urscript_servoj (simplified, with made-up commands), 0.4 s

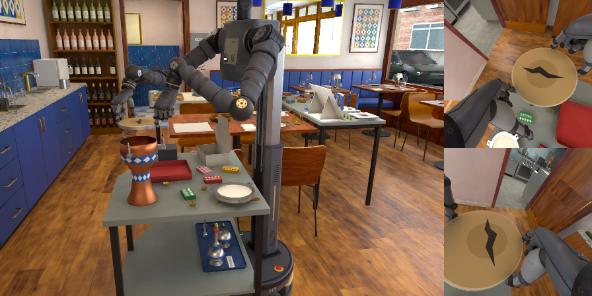R joints 50 22 -51 84 50 -65 15, 609 -38 342, -8 12 -99, 84 54 0, 55, tips 11 0 124, 12 97 125, 6 44 71, -10 40 63, -22 39 57. L joints 36 22 -42 114 31 -108 86, 478 81 360, -22 -38 -90, -81 -45 38, 62, tips 15 6 125, 15 -100 125, 6 -44 74, -10 -40 66, -22 -39 60. Torso joints 930. Base. Camera 922 1419 666, -45 -84 -30, -88 47 0
right: servoj([0.8650, 0.3858, -0.8981, 1.4700, 0.8654, -1.1354, 0.2571])
right: rq_move(108)
right: set_thumb([0.011, 0.000, 0.124])
right: set_index([0.012, 0.097, 0.125])
right: set_middle([0.006, 0.044, 0.071])
right: set_ring([-0.010, 0.040, 0.063])
right: set_little([-0.022, 0.039, 0.057])
left: servoj([0.6244, 0.3907, -0.7294, 1.9827, 0.5442, -1.8925, 1.4971])
left: rq_move(89)
left: set_thumb([0.015, 0.006, 0.125])
left: set_index([0.015, -0.100, 0.125])
left: set_middle([0.006, -0.044, 0.074])
left: set_ring([-0.010, -0.040, 0.066])
left: set_little([-0.022, -0.039, 0.060])
set_torso([0.930])
set_base([0.000, 0.000, 0.0000])

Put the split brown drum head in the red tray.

right: servoj([0.7018, 0.6579, -0.8486, 1.8082, 0.8765, -1.1370, 0.3621])
right: rq_move(118)
right: set_thumb([0.015, 0.002, 0.124])
right: set_index([0.015, 0.093, 0.126])
right: set_middle([0.006, 0.044, 0.072])
right: set_little([-0.021, 0.039, 0.058])
left: servoj([0.6948, 0.3333, -0.9906, 2.0741, 0.5577, -1.9005, 1.7330])
left: set_thumb([0.015, 0.005, 0.125])
left: set_index([0.021, -0.100, 0.126])
left: set_little([-0.021, -0.039, 0.059])
set_base([0.000, 0.000, -0.0001])
